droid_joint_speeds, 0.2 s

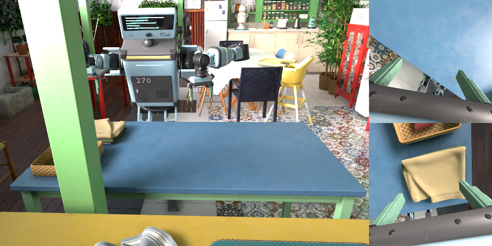R joints 129 47 -82 92 99 -105 49, 528 -273 276, 0 1 -100, -3 -100 -1, 110. L joints 149 69 -114 128 -78 88 -98, 388 312 194, 0 1 -100, 42 -91 -1, 110. Torso joints 408. Base. Camera 1893 258 663, -92 -3 -38, -2 100 -2

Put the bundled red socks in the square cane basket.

[-0.01, -0.02, -0.01, -0.03, -0.01, 0.00, -0.01, 0.00, -0.01, -0.01, 0.00, -0.03, 0.00, 0.00, -0.03, 0.00, 0.000, -0.283, 0.009, 0.00]
